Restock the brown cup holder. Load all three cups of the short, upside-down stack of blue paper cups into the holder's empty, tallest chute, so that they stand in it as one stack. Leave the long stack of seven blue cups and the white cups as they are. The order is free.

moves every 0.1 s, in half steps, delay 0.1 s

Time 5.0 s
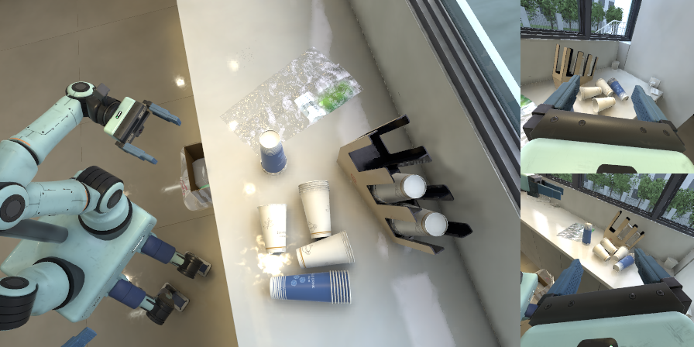C569 R408675228571516569568457440094e305639222 L433668334588510453453505412094e365639292

hold
R500494500 L500496500
R500484500e502484500 L500484500e502484500
R502466500e502466500 L502468498e504466499
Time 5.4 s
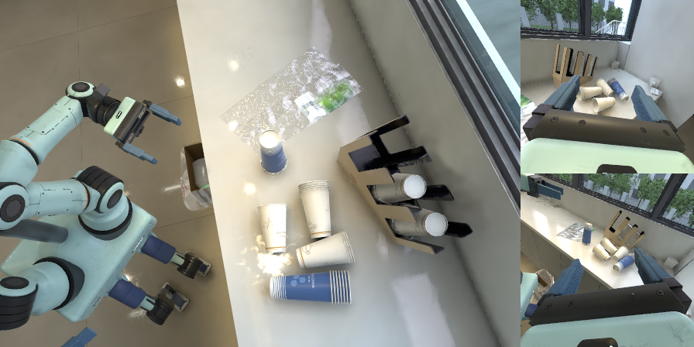C569 R408674228571516569568457440094e305639222 L433668334588510453453505412094e365639292

R502450498e504450501 L502450498e506448499
R505440497e502442502 L505440497e506440499
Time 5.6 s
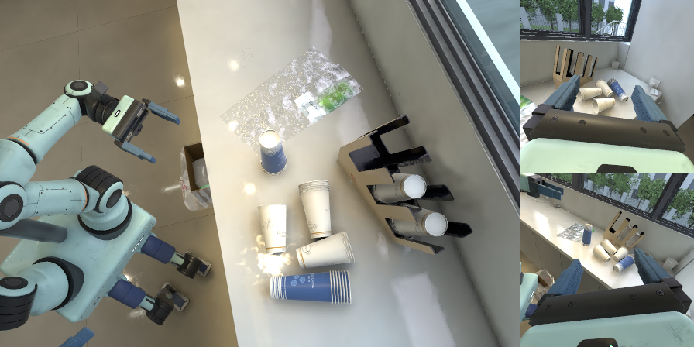C569 R408671228571515569568457440094e305635222 L433665334588510453453505412094e365635292

R503434496e502440502 L502434498e507438497
R500434498e502440502 L500436500e509436498
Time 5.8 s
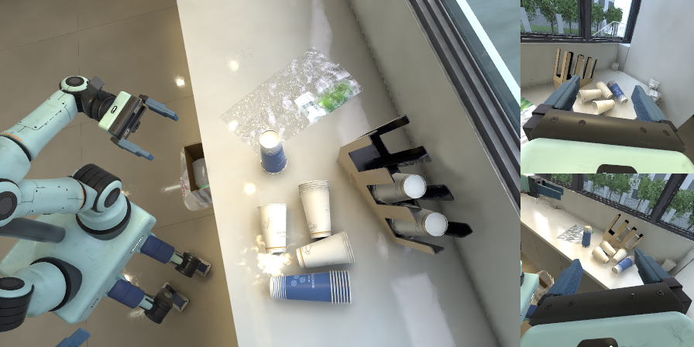C569 R409666228571515569567457440094e306630222 L434660333588510453453505412094e366630291

R500440500e502440502 L500440500e512434500
R500452500e504440501 L500452500e518432504
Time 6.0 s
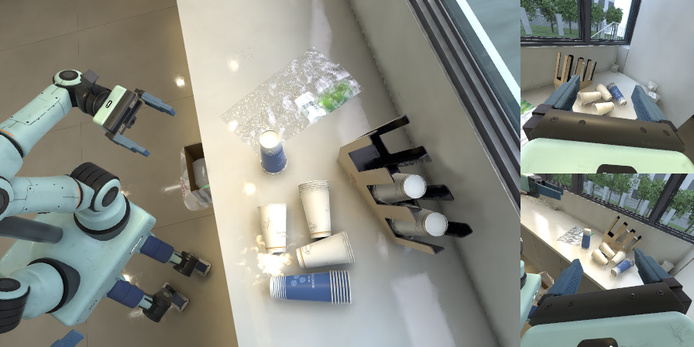C569 R408660228571515569568457440094e306625223 L434654334588510453453505412094e367625291

R500468502e504446499 L500466500e517438508
R498486502 L498484502e500460510
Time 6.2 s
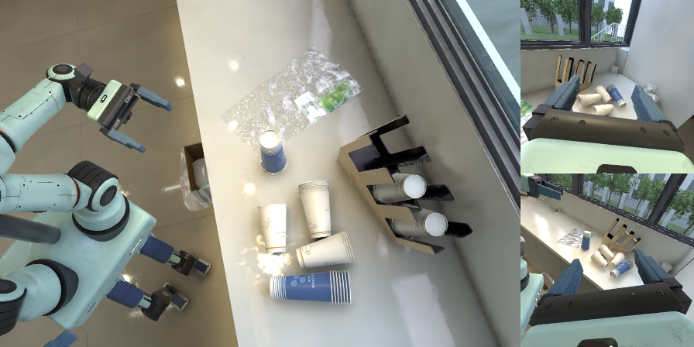C569 R408656228571515569568457440094e306621223 L434650334588510453453505412094e368619292

R498498502 L498496502e490482508
hold
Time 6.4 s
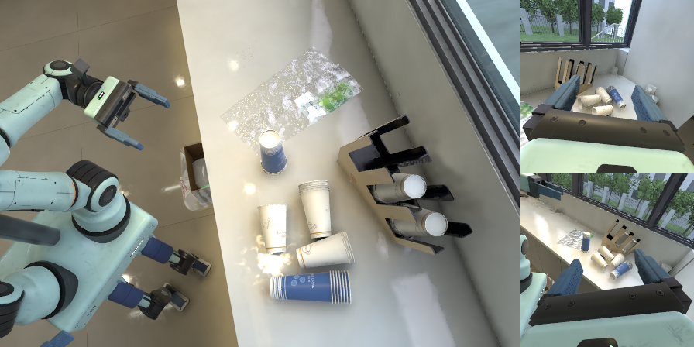C569 R409655228571515569568457440094e306618222 L434649333588510453453505412094e368616293

hold
hold
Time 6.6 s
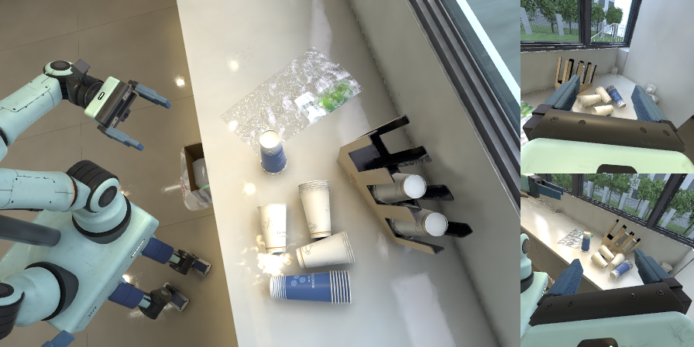C569 R408656228571515569568457440094e306619222 L433649334588510453453505412094e367617293

hold
L522514504503502505492
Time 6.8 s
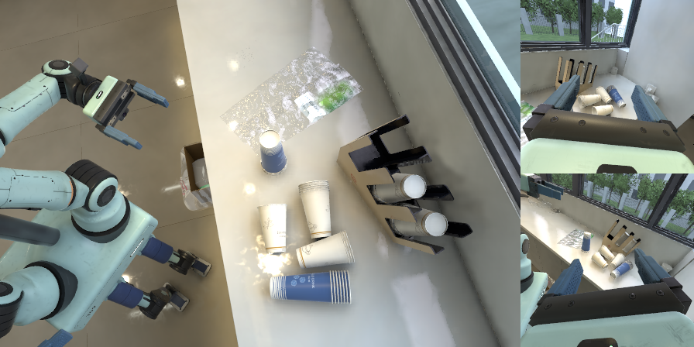C569 R408655228571515569568457440094e306619222 L433649334588510453453505412094e367617293

L538530516504502509482
L562550527507504516500
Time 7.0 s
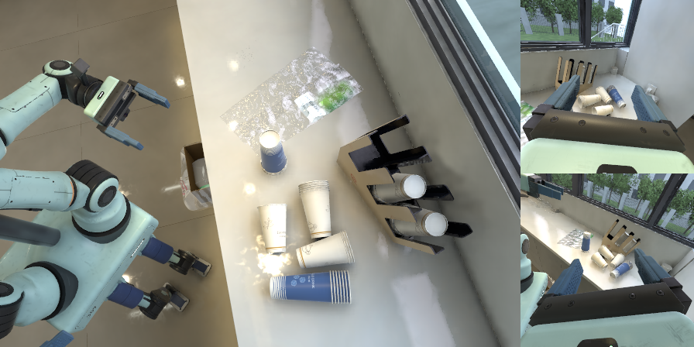C569 R408655228571515569568457440094e306619222 L435650334588511453452505412077e368616295

L581566535508504520500
L592578537512506523500
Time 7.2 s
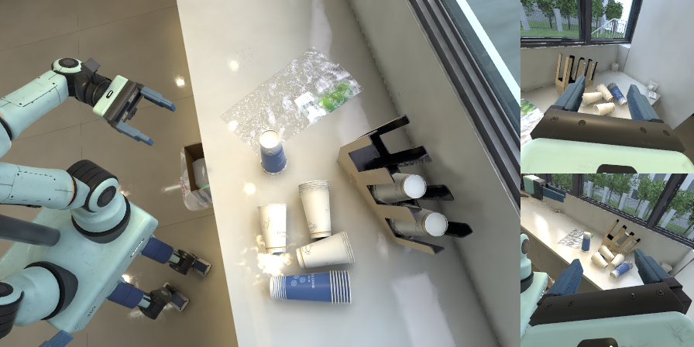C569 R408655228571515569568457440094e306619222 L440654337586516452451505413076e371614300

L596586540512506523500
L596590540512506523500
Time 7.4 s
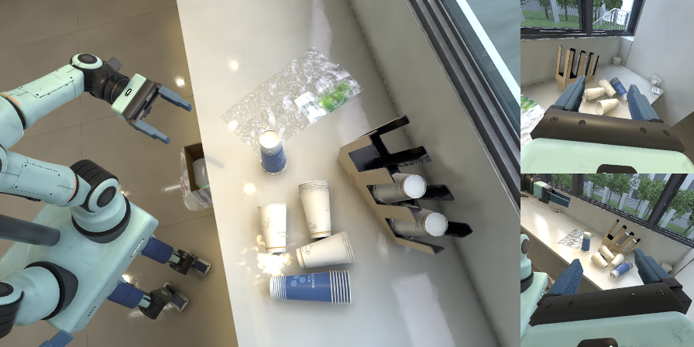C569 R408655228571515569568457440094e306619222 L447661340584523451449504414076e376613308

L594592542512504523497e572498588
L592594539512504523500
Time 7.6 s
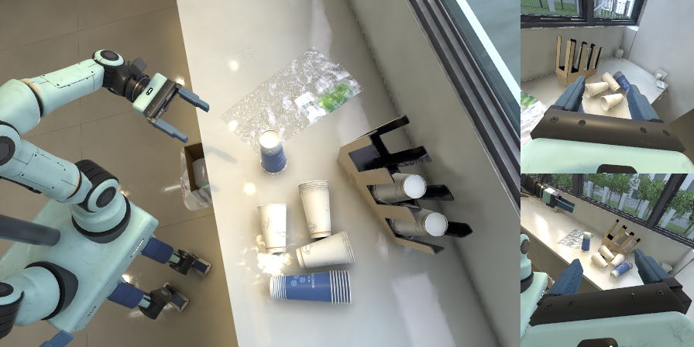C569 R408655228571515569568457440094e306619222 L455668343581530450447503415075e382613316

R500500500 L590596539512504523500
L590600539510504522500
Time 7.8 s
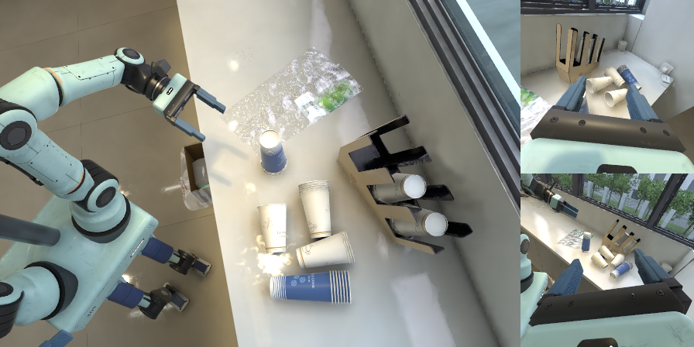C569 R408655228571515569568457440094e306619222 L463676346579537450446502416073e387613323

L586600538510504520500
L582596537509502516500
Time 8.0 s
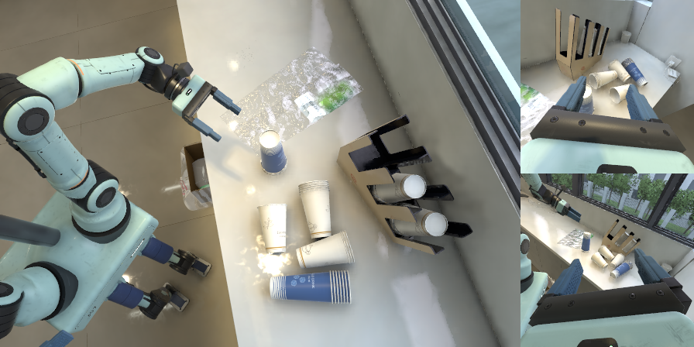C569 R408655228571515569568457440094e306619222 L470684350575543450444501417073e393615331

L575588534508502512500
L560572526
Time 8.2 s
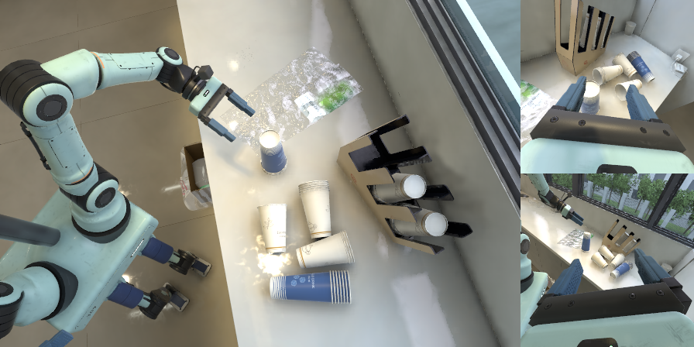C569 R408655228571515569568457440094e306619222 L477692353572548450443500418073e398618338

L545554521
L526532511
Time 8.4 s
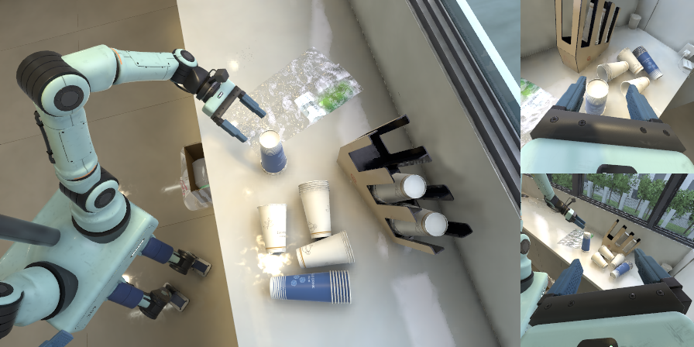C569 R408655228571515569568457440094e306619222 L482698355571550450443500418073e402621343

L513516507
hold
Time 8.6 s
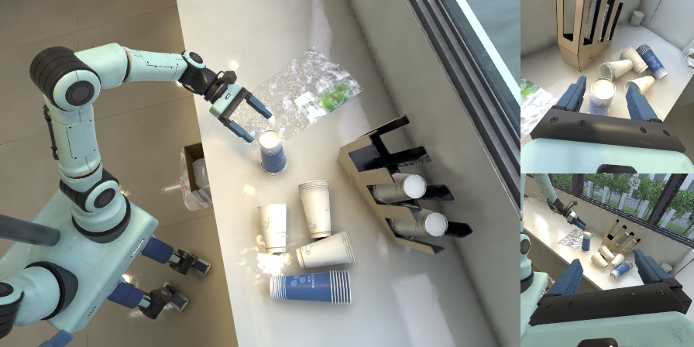C569 R408655228571515569568457440094e306619222 L484700356571550450443500418073e403622344

hold
hold
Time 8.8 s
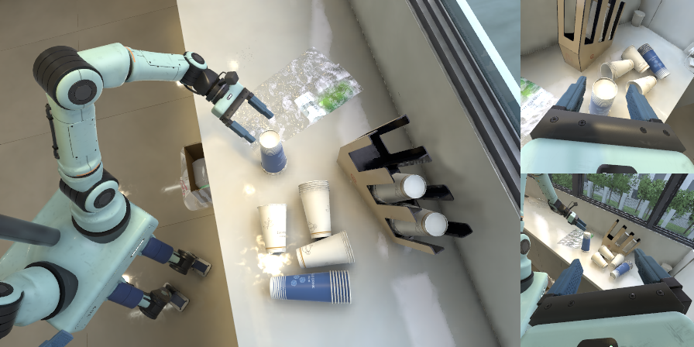C569 R408655228571515569568457440094e306619222 L484701356571550451443500418073e403622345

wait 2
L507514495
L517530489500500502500
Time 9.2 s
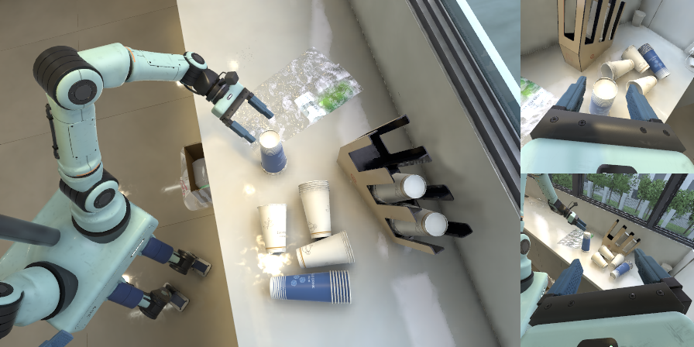C569 R408655228571515569568457440094e306619222 L484701356571550451443500418073e403622345

L524544482
L526546481
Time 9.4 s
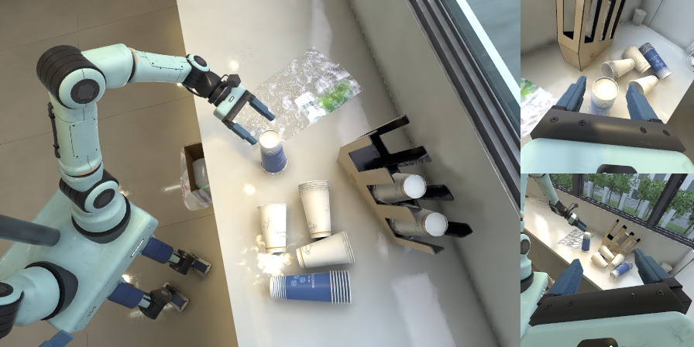C569 R408655228571515569568457440094e306619222 L486704355571550451443500418073e405623346

L522540484
L517532487
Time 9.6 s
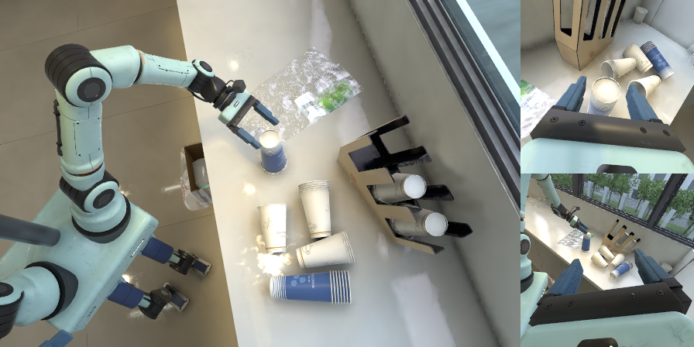C569 R408655228571515569568457440094e306619222 L488708353571550451443500418073e407625348

hold
hold
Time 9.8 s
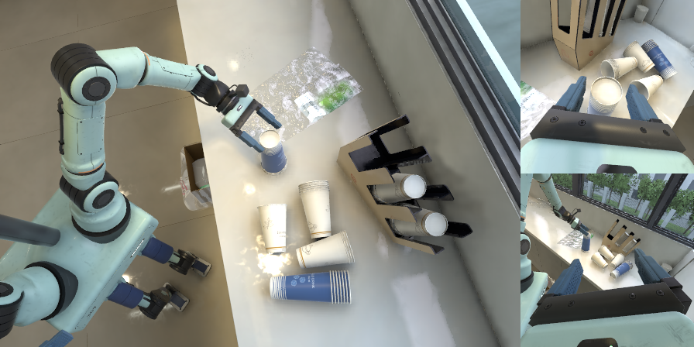C569 R408655228571515569568457440094e306619222 L489710352571550451443500418073e408626349

hold
L500500500500498500481
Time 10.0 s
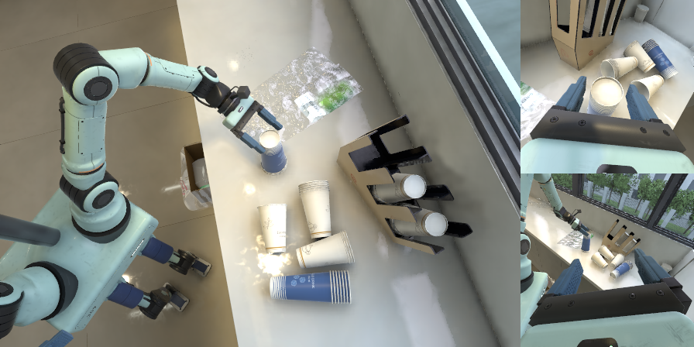C569 R408655228571515569568457440094e306619222 L490711352571550451443500418073e408626349

hold
hold
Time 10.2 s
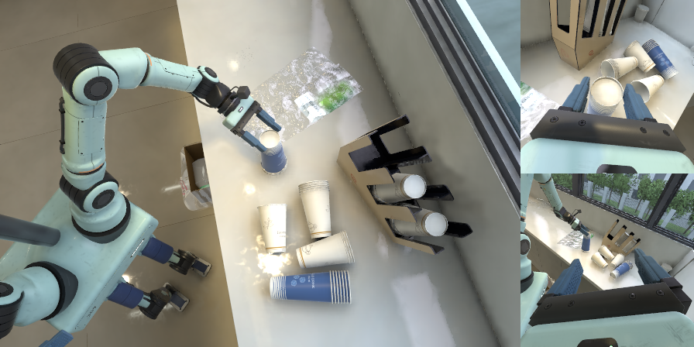C569 R408655228571515569568457440094e306619222 L489711352571550451444500417057e408626349

hold
hold
L500500500500500500496
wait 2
L500488500
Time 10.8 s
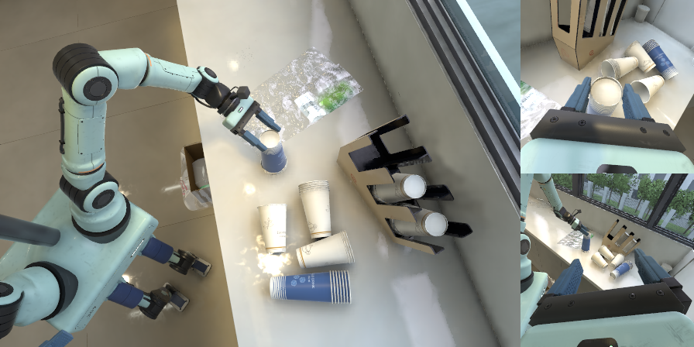C569 R408655228571515569568457440094e306619222 L489711352571550451444500417057e408626349

L500476500
L500460500
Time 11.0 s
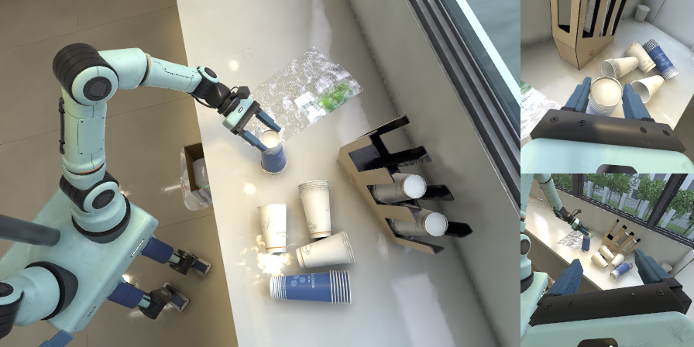C569 R408655228571515569568457440094e306619222 L489710352571550451444500417057e408625348

L500450500
L500446500
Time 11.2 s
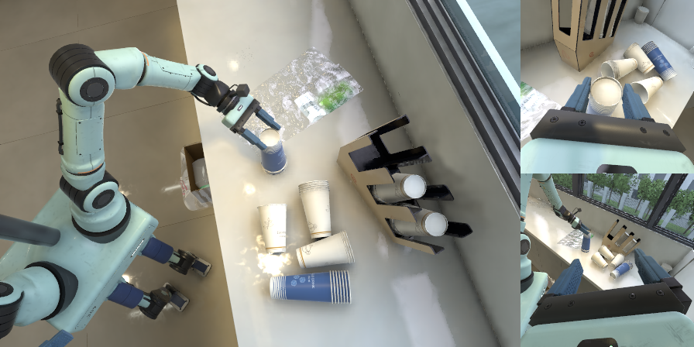C569 R408655228571515569568457440094e306619222 L489706352571550451444500417057e406624347

L500450500
L500464500
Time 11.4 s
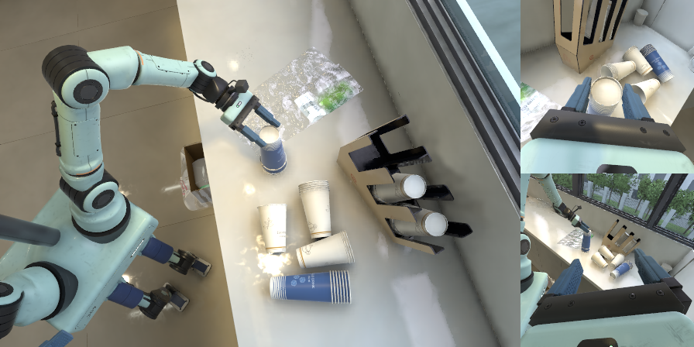C569 R408655228571515569568457440094e306619222 L489702352571550451444500417055e404622345

hold
hold
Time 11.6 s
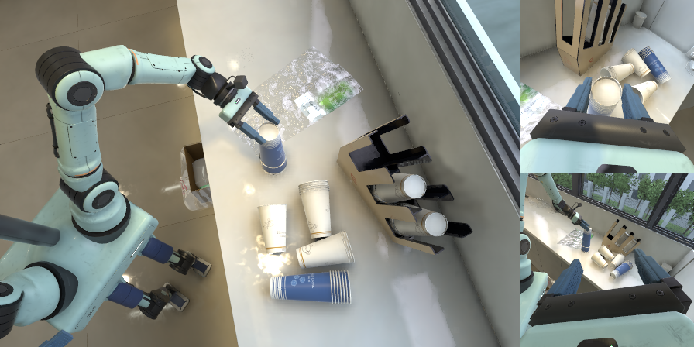C569 R408655228571515569568457440094e306619222 L489699352571550451444500417054e403622344

hold
hold
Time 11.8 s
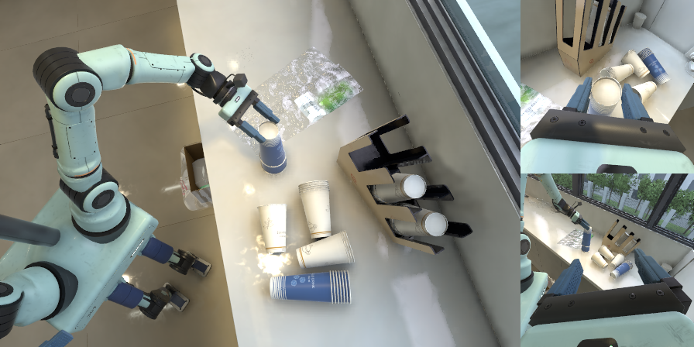C569 R408655228571515569568457440094e306619222 L490699352571550451444500417054e403622343

L500478500500500500496
L500452500
L500416500
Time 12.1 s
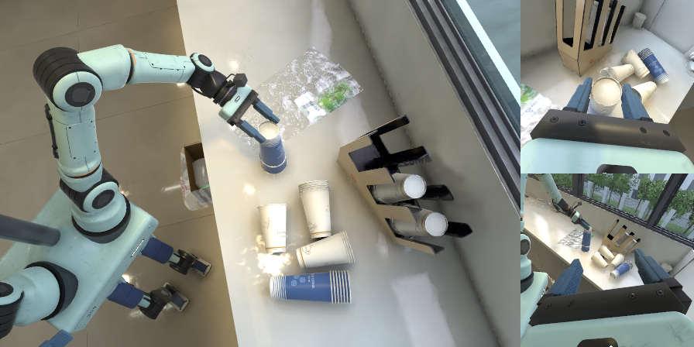C569 R408655228571515569568457440094e306619222 L490697353571550451444500417053e402621342

L500390498
L502370498
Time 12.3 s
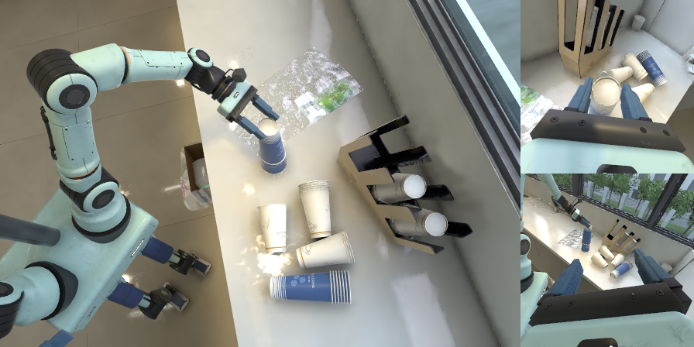C569 R408655228571515569568457440094e306619222 L490690353571550451444500417051e400619339

L505362497500500498500
L521362488503498496500e472484456
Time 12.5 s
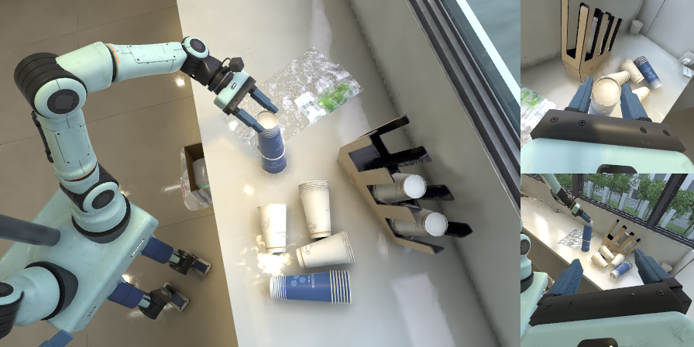C569 R408655228571515569568457440094e306619222 L490679352571550451444500417050e396617336

L537370479506494493500
L535408479
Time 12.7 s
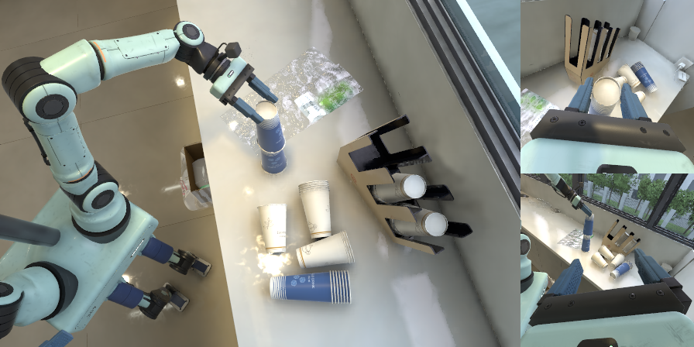C569 R408655228571515569568457440094e306619222 L491668352572550452444501417050e395616332

L523450486
hold
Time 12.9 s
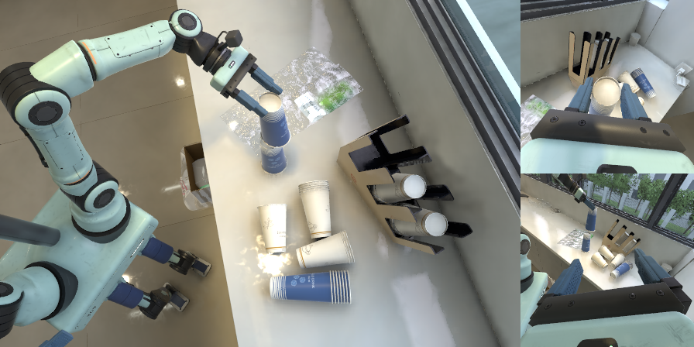C569 R408655228571515569568457440094e306619222 L494660350574550454446503416050e394615331

hold
hold
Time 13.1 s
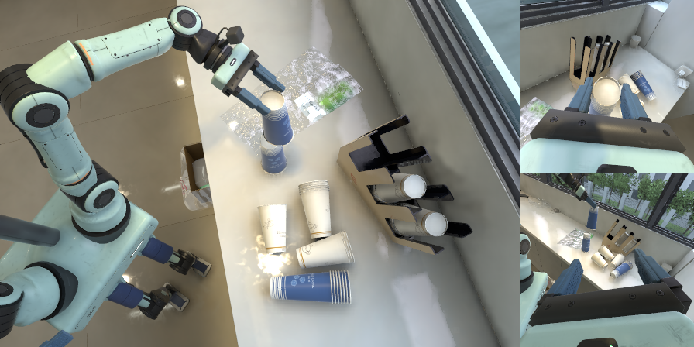C569 R408655228571515569568457440094e306619222 L495659349574549455446504416050e394615331

L514486491500498498500
L528470481503496496500
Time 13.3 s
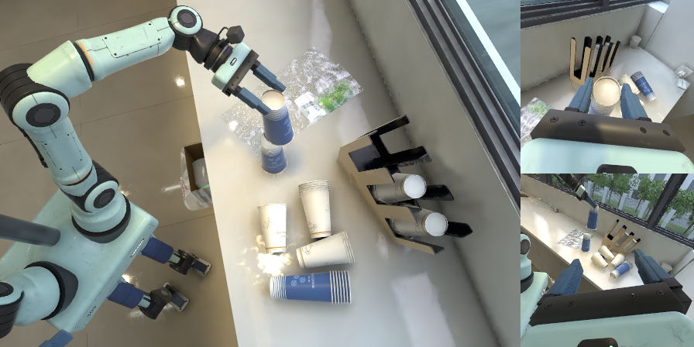C569 R408655228571515569568457440094e306619222 L495659349574549455446504416050e394615331

L553448468504494493500
L572436457506492489500
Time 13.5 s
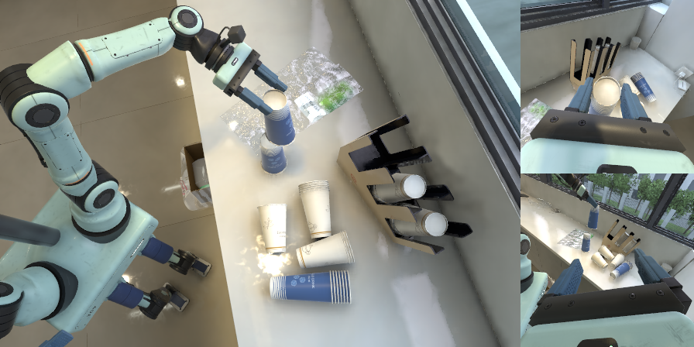C569 R408655228571515569568457440094e306619222 L498656348575549456447505415050e394615330

L591430445507492487500
L600430439507490487500
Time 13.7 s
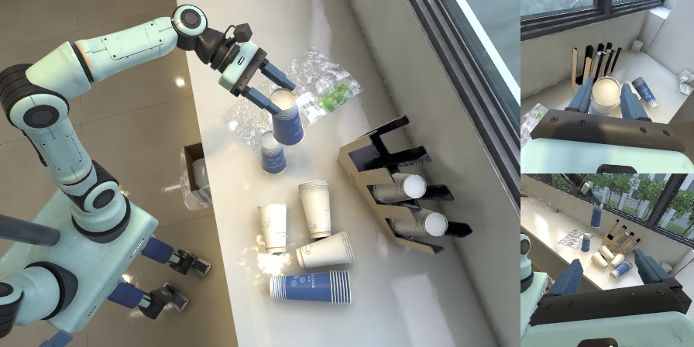C569 R408655228571515569568457440094e306619222 L504651344578547458449508414050e395616331

L609434436507490487500
L613438435507490487500
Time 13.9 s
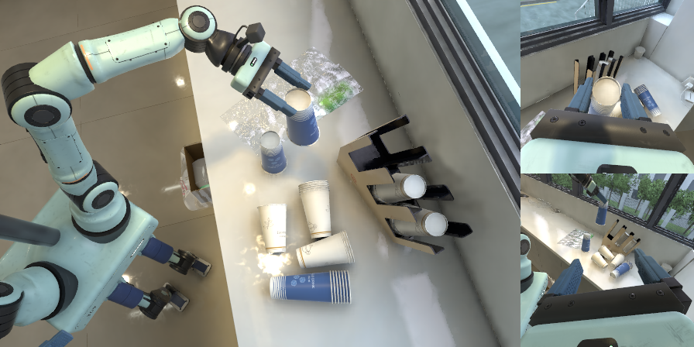C569 R408655228571515569568457440094e306619222 L513645339580546461452511413050e398617333

L617448438507490487500
L619456445507490487500
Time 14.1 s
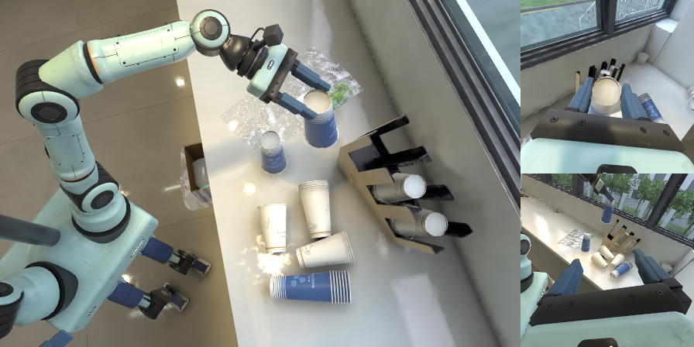C569 R408655228571515569568457440094e306619223 L522641334582544464454515412050e403619337

L624470454504492489500
L628482461504492491500
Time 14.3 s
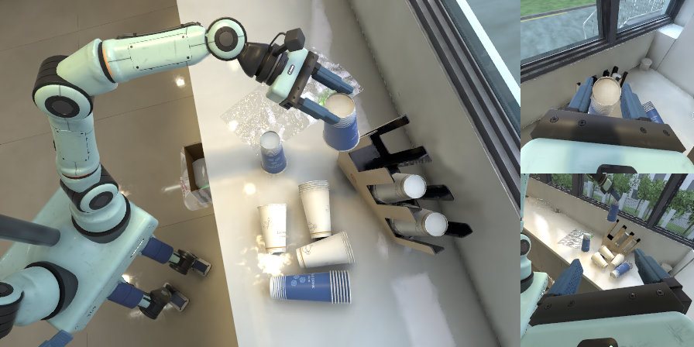C569 R408655228571515569568457440094e306619222 L532637330585542467457518412050e411624341

L622500470504494493500
L609512475503494495500
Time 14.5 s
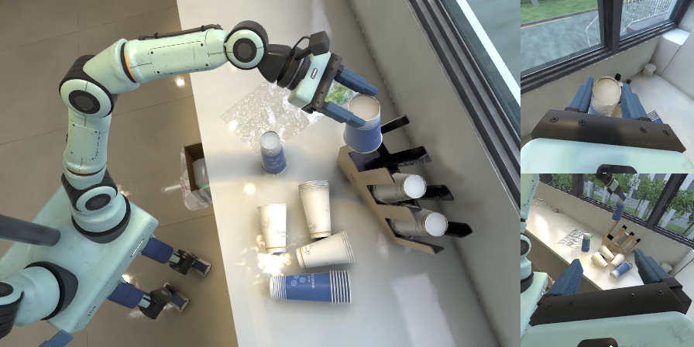C569 R408655228571515569568457440094e306619222 L542635327586540469459520411050e421631342

L587520483
L566518489
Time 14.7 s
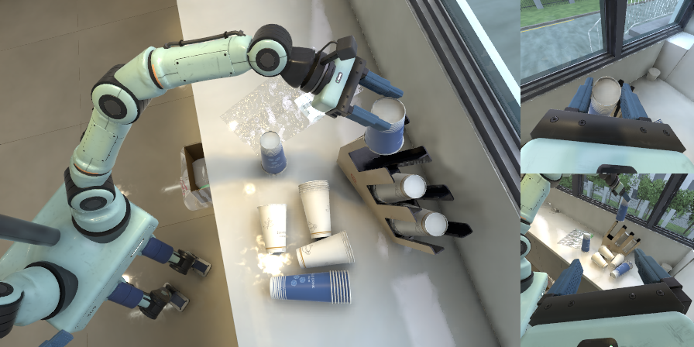C569 R408655228571515569568457440094e306619222 L551636325587539470460521411050e430638340

L540514494500498498500
hold
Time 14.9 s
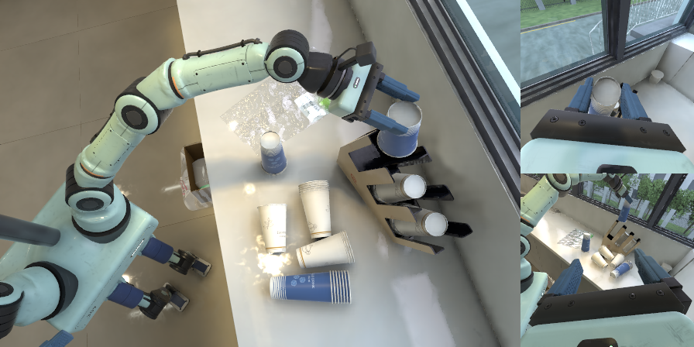C569 R408655228571515569568457440094e306619222 L556638324587539471461521410050e436643337

hold
L502500500
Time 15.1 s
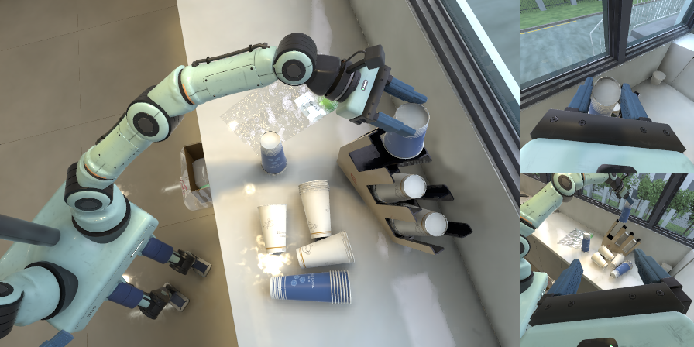C569 R408655228571515569568457440094e306619222 L558639324588539471461521410050e437644337

hold
hold
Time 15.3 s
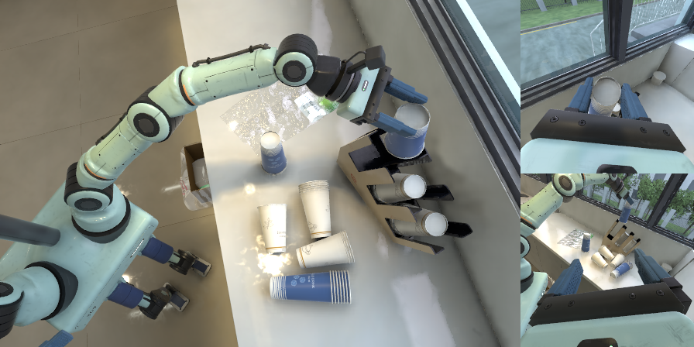C569 R408655228571515569568457440094e306619222 L558638324588539472461521410050e437644337

hold
hold
